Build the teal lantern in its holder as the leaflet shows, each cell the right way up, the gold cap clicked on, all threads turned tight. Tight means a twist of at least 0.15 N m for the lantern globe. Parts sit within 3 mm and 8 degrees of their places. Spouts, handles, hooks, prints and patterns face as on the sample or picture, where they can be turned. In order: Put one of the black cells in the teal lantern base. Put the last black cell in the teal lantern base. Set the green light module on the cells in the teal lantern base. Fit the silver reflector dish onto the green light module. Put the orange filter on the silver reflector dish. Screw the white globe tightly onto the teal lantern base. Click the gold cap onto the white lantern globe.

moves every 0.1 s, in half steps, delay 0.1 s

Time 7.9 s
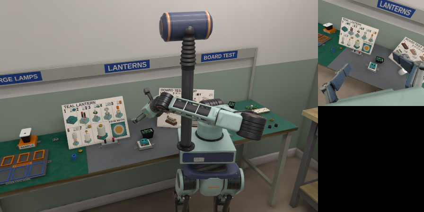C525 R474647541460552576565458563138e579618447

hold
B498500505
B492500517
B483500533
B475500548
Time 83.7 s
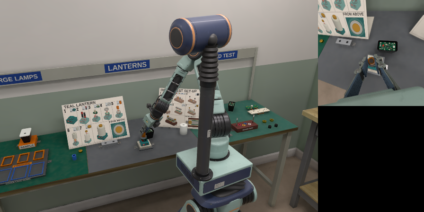C525 R470703584459581542572500569022e545572548

R500512500
R500512500
R500500500
hold
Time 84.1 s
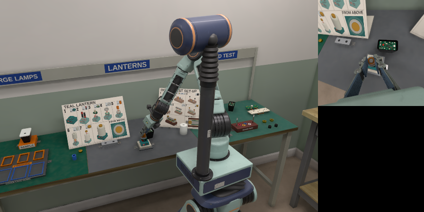C525 R470704584459581543572500569022e545573549

hold
hold
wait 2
R500500500500500500510
hold
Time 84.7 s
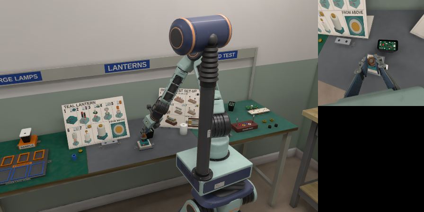C525 R470704584459581542572500569022e545573549

hold
hold
hold
hold
R503478500499498498540
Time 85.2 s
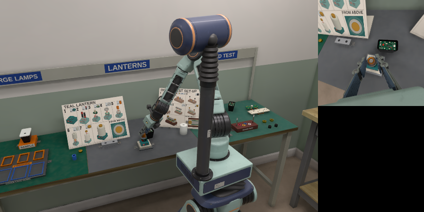C525 R470704584459581542572500569033e545573549

R504456502498498497540
R516450508496496495540
R532460516495496494533
R543474525492496493500
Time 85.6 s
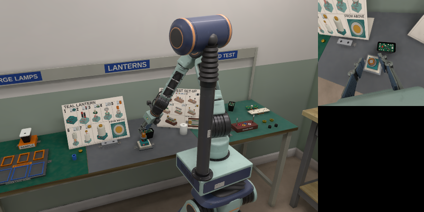C525 R472696585460583540570500571065e545564536

R546486526491494491500
R547492527491494491500
R552492531490492490500e463492463
R572496541487490485500e464500482
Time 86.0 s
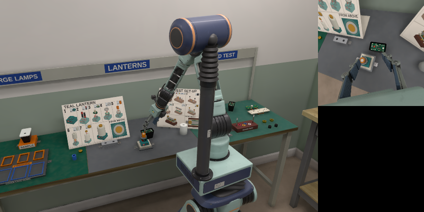C525 R482692591463587532567501574078e540561527

R594502550485486479500e470508502
R603504556482484476500e475516523
R604504555483484473500e480522537
R602502555483484473500e472528540
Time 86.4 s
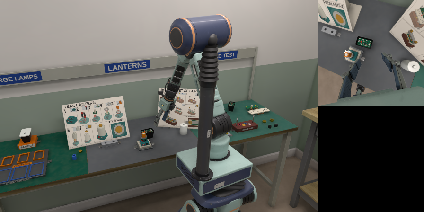C525 R501692602474595518558500582078e535564531

R602504555484484475500e459536542
R602506555487486475500e451546545
R594510550488488477500e451550545
R579518544491492481500e459552545
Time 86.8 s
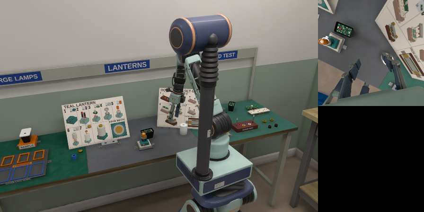C525 R523693613491599504548500588078e526573541

R562528537495494486500e462550540
R538534522499496491500e470540530
R517528510499498496500e483526517
R505516504
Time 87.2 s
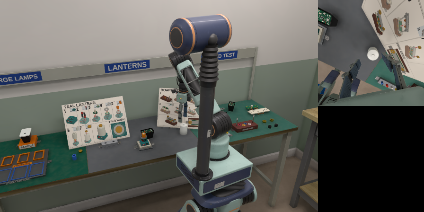C525 R535699620500600500544500590078e520582548

hold
hold
hold
hold
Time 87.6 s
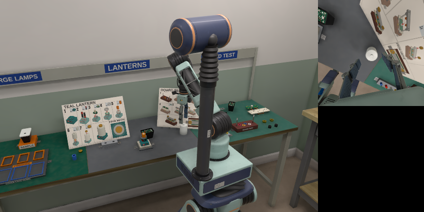C525 R535700620500600500544500590078e520582548

R501514502500500500490
R501532502
R503550500
R504554502
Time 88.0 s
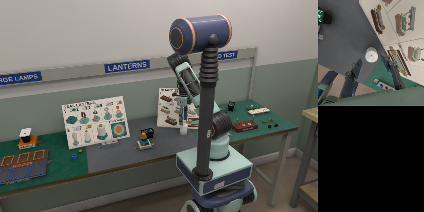C525 R535706620500600500544500590068e520585551

R501548502
R498534501
R500518500
hold
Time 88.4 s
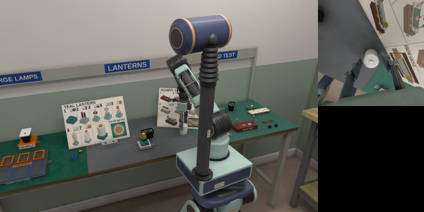C525 R535714620500600500544500590068e519589554

hold
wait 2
R500500500500500500479
hold
hold
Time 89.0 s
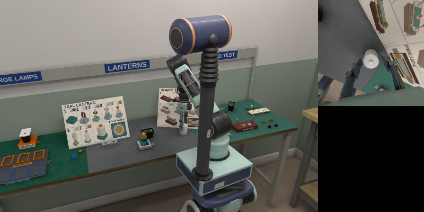C525 R535714620500600500544500590059e519589554

hold
hold
hold
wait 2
R495478496500492500500
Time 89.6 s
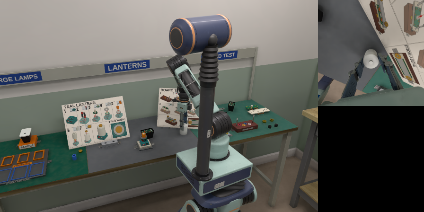C525 R535714620500600500544500590050e519589554

R484458492500482500500
R463446480500466500500
R442446468500452500500e482462449
R427454461499440498500e474468444
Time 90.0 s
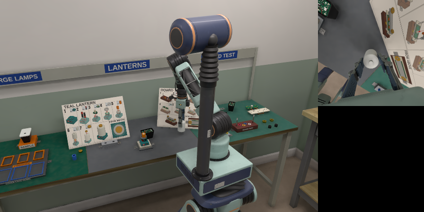C525 R528704616500600501522500598050e518582546

R422462458499432498500e473474446
R426468460500432500500e473482450
R428470463498432501500e473486453
R431474463498432501500e474490457
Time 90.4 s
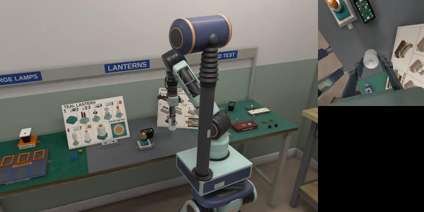C525 R512696607500600501471500596050e512577535

R432474465498432501500e479490458
R431474463500430500500e482490459
R433474462500430500500e486490461
R431474463500432500500
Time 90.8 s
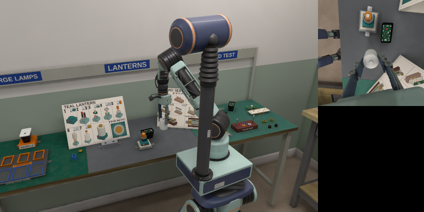C525 R497691599500600501427500568050e508575525

R430472462500432500500
R426472460497432500500
R419474457497432500500
R421484459500440500500
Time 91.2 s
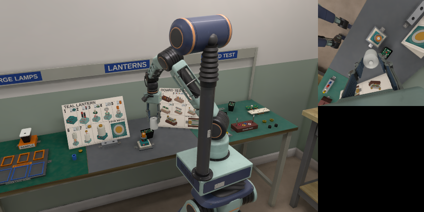C525 R481685591501600500403501523050e509572520

R427494461501452502500
R447514472498466501500
R471532484498480501500
R488542494498492501500
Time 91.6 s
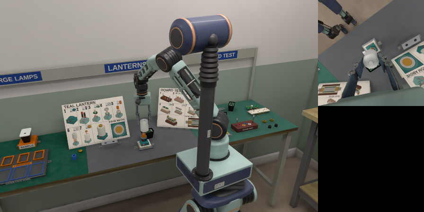C525 R469687585501600500400501496050e506573518

R498538497
R500524500
hold
hold
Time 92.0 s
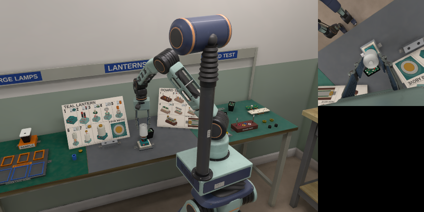C525 R469693584500600500400500495050e504575520

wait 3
R500504500
R500510500
R500512500
R500510500
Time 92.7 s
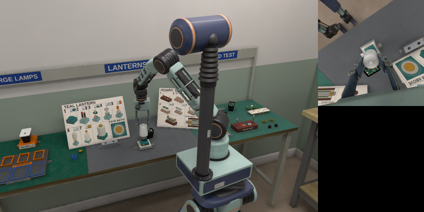C525 R469694584500600500400500495050e504576520

R500510500
R500510500
R500510500
R500510500
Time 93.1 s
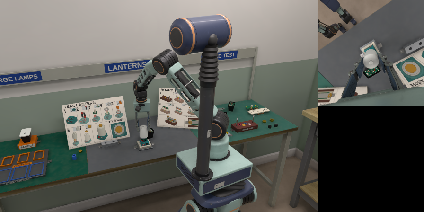C525 R469696584500600500400500495050e503577521

R500510500
R500510500
R500510500
R500510500
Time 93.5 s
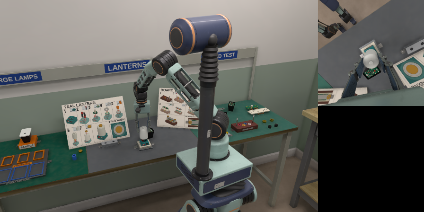C525 R469699584500600500400500495050e502578522

R500510500
R500510500
R500510500
R500512500
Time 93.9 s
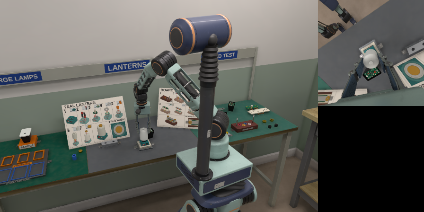C525 R469701584500600500400500495050e502578523

R500512500
R502510499
R502510499
R500510500
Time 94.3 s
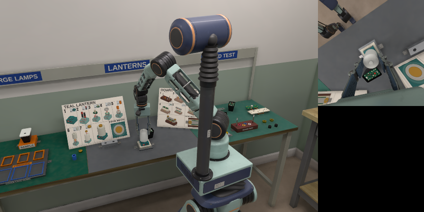C525 R469703584500600500400500495050e501579523

R500510500
R500500500
hold
hold
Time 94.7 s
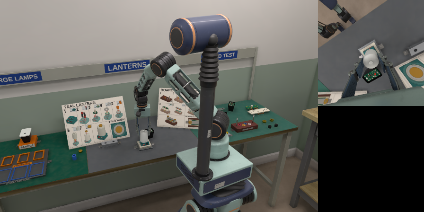C525 R469704584500600500400500495050e501580523

hold
hold
hold
R500500500500506500500
R498502501500538500500
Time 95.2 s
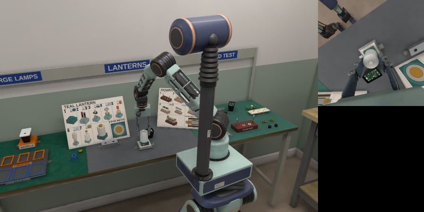C525 R469704584500600500400500497050e501580523

R500502500500572500500
R500504500502590499500
R500504500502594499500
R500502500500592500500
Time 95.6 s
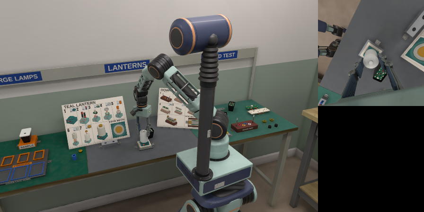C525 R469704584500600500416500555050e496582519

R500504503500592500500
R498504501502594499500
R500504500502592499500
R500502500502592499500
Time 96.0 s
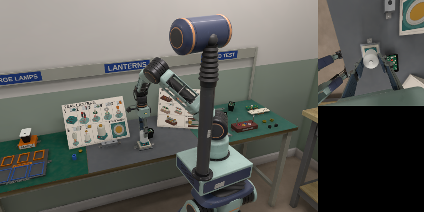C525 R469704584500600500471500596050e492585515

R501502502502592499500
R498502501502594499500
R498504501502594499500
R498504501502594499500
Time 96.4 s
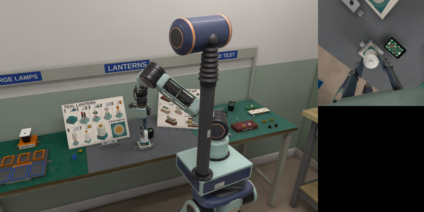C525 R469704584500600500539500592050e487590511

R500502500502592499500
R500502500502592499500
R500504500500594500500
R500502503500594500500
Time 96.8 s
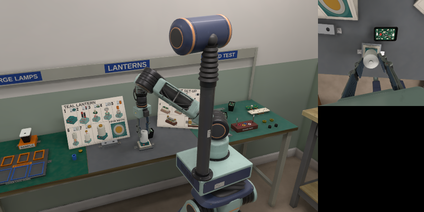C525 R469704584500600500589500546050e483594508

R498502501502594499500
R498504501502594499500
R500504500502592499500
R498502501500590500500
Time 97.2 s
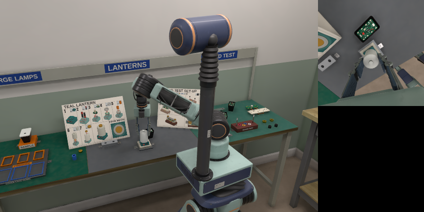C525 R469704584500600500598500479050e480599505

R498502501500594500500
R498502501500594500500
R498504501502594499500
R498504501502592499500
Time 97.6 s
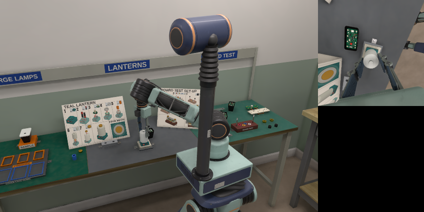C525 R469705584500600500562500421050e477604502

R500502500501594502500
R501502502501594502500
R498504501500592500500
R498502501500592500500
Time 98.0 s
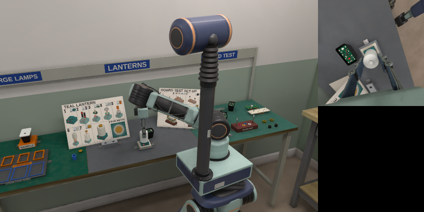C525 R469705584500600500496500400050e475609501

R498502501500592500500
R498504501500592500500
R500504503500594500500
R498504501501594502500
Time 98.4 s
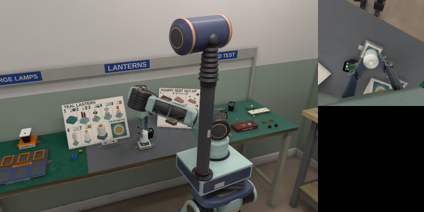C525 R469705584500600499433500426050e473613500

R498502501503594500500
R498502501502572499500
R500502503500534500500
hold
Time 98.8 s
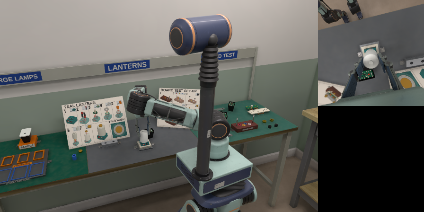C525 R469705584501600500405500467050e472616499

R501502502501500502500
hold
R498502501
R498502501500500500515
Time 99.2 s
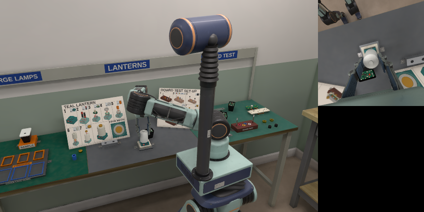C525 R469705584500600500405500468050e472615499

hold
hold
hold
hold
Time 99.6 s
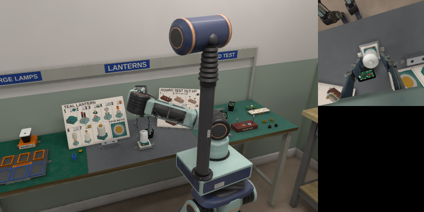C525 R469705584500600500405500468065e472616499

hold
R500500500500456500500
R500500500500412500500e505486504
R500500500500394500500
R500500500500396500500
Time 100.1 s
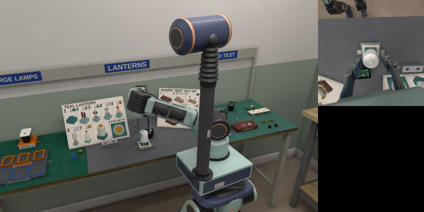C525 R469705584500600500427500432065e473613499

R503500500500394500500
R501500502500394500500e509478509
R500500500500394500500
R499500498500394500500
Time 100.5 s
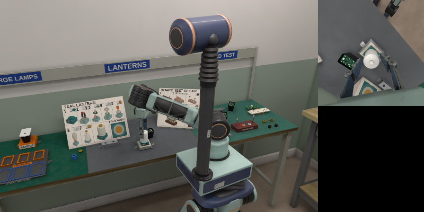C525 R469705584500600500496500400065e475607501

R502500499500394500500
R501500502502394499500
R500500500502394499500
R499500498500394500500e513478511
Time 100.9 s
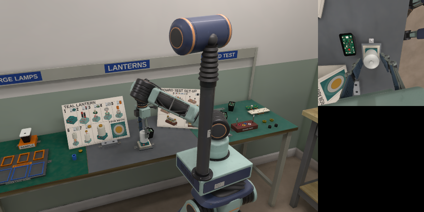C525 R469705584500600500569500427065e479601504

R500500500500394500500
R501500502500394500500
R500500500499396498500
R500500500500394500500
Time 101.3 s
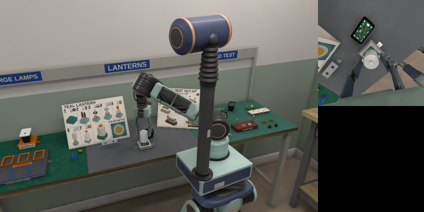C525 R469705584500600500600500498065e482595507

R499500498500394500500
R500500500500396500500
R500500500500396500500
R500500500500394500500
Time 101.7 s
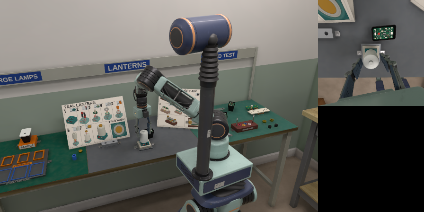C525 R469705584500600500572500570065e488589512

R500500500500394500500
R500500500499396498500
R500500500499394498500
R500500500498396501500
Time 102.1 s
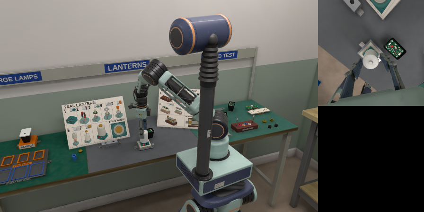C525 R469705584501600500501500600065e493585517

R500498500498394501500e525484521
R502500499500396500500e511494509
R499500498500394500500e501498502
R500500500500392500500e504498505
